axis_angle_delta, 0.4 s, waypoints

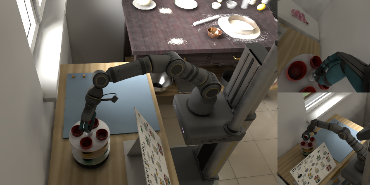R 636 163 217, 2 0 -100, 60 80 1, 26, tips 13 19 104, 17 58 105, 3 58 105. Base. Camera 588 807 1095, -16 -68 -72, -99 15 8

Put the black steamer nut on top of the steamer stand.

position: 0.0 0.0 -0.2; rotation: -0.84 0.45 -0.32 0.2; gripper: 1.1; thumb: 0.0 0.9 -0.2; index: 0.0 -0.6 -0.1; middle: 0.1 -0.4 -0.1
base: 0.0 0.0 0.0
